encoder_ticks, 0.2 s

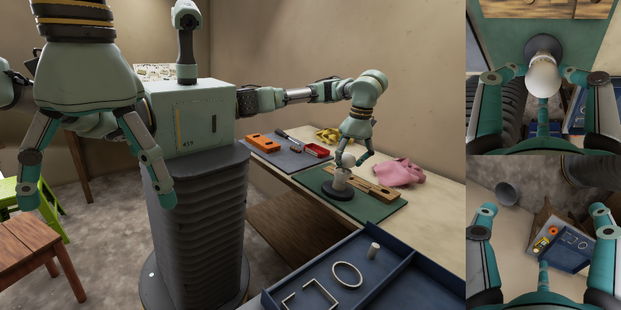R joints 129 45 -95 91 -119 146 82, 443 -275 334, 0 0 -100, 0 100 0, 142, tips 0 -82 147, 71 41 147, -71 41 147. L joints 108 76 -91 117 -124 128 26, 377 403 143, 0 0 -100, 87 49 0, 53, tips 0 34 146, 30 -17 146, -31 -18 146. Torso joints 255. Base. Camera 715 -288 489, -74 50 -46, 55 83 3
3521,2561,966,3083,692,3707,2980,142,0,-82,147,71,41,147,-71,41,147,3278,2910,1009,3380,634,3503,2344,53,0,34,146,30,-17,146,-31,-18,146,255,0,0,2048

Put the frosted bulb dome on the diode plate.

3521,2561,966,3083,692,3707,2980,142,0,-82,147,71,41,147,-71,41,147,3249,2916,1009,3389,636,3467,2365,38,0,23,143,17,-10,142,-17,-9,142,255,0,0,2048
